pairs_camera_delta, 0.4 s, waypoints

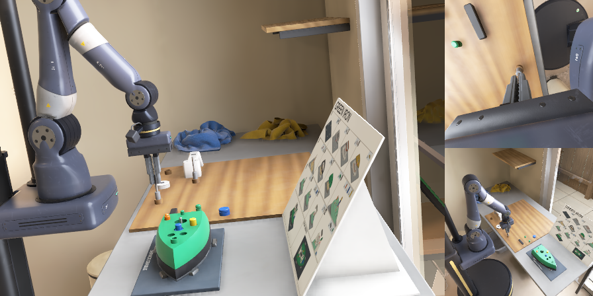R -177 82 1517, 12 97 23, -99 11 6, 5. Base. Camera 1269, -12 -97 -22

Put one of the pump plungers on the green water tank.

position x=-2 y=-16 z=-6 grip=-4
